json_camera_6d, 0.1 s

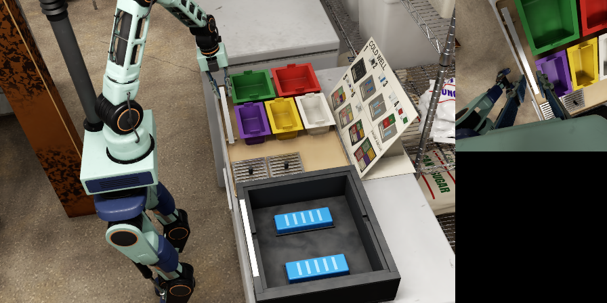R -16 -215 1827, 23 67 71, 97 -19 -14, 28. Base. Camera 1316, -9 -69 -72
{"arm": {"position": [-0.016, -0.215, 1.827], "rotation": [-0.045, -0.718, 0.695, 0.972, -0.192, -0.136], "gripper": 0.028}, "base": [0.000, 0.000, 0.000]}

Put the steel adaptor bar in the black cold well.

{"arm": {"position": [-0.024, -0.218, 1.866], "rotation": [-0.115, -0.709, 0.695, 0.964, -0.248, -0.093], "gripper": 0.028}, "base": [0.000, 0.000, 0.000]}
